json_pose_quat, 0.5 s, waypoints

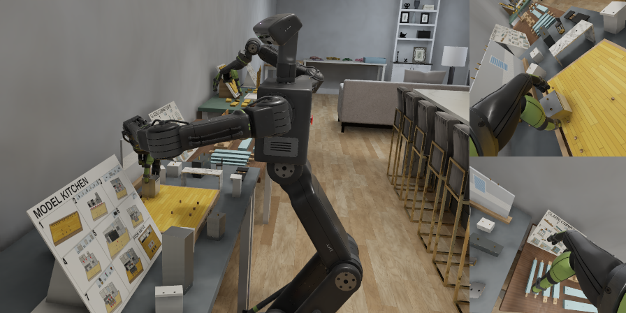R 301 -501 320, 1 -1 -100, 99 -17 1, 96, tips 15 -12 123, 24 105 124, 6 106 125, -10 40 66, -21 39 60. L 473 40 74, 1 1 -100, 1 100 1, 74, tips 15 -2 124, 24 -91 126, 7 -91 125, -10 -40 66, -21 -39 59. Base. Camera -49 1505 598, 15 -95 -28, -99 -16 4
{"right": {"position": [0.301, -0.501, 0.320], "rotation": [0.006, 0.764, 0.645, 0.000], "gripper": 0.096, "thumb": [0.015, -0.012, 0.123], "index": [0.024, 0.105, 0.124], "middle": [0.006, 0.106, 0.125], "ring": [-0.010, 0.040, 0.066], "little": [-0.021, 0.039, 0.060]}, "left": {"position": [0.473, 0.040, 0.074], "rotation": [0.003, 0.006, 1.000, 0.006], "gripper": 0.074, "thumb": [0.015, -0.002, 0.124], "index": [0.024, -0.091, 0.126], "middle": [0.007, -0.091, 0.125], "ring": [-0.010, -0.040, 0.066], "little": [-0.021, -0.039, 0.059]}, "base": [0.000, 0.000, 0.000]}

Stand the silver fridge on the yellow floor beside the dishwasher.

{"right": {"little": [-0.022, 0.039, 0.060]}, "left": {"position": [0.447, 0.095, 0.119], "rotation": [0.004, -0.069, 0.998, 0.007], "gripper": 0.075, "thumb": [0.015, -0.001, 0.124], "index": [0.023, -0.092, 0.126], "middle": [0.007, -0.092, 0.125], "ring": [-0.010, -0.040, 0.065]}}
